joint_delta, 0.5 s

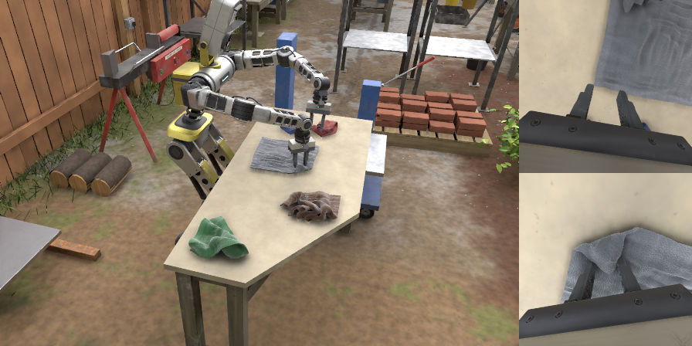R joints 96 26 -117 74 -77 69 -81, 532 -163 782, 0 0 -100, -81 -58 0, 38. L joints 101 10 -111 58 118 -72 -47, 560 27 874, 0 -21 -98, -100 -2 0, 40. Torso joints 319. Base. Camera 831 -1738 1803, -25 79 -56, 95 30 1

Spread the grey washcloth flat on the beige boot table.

R500500500502500500501488
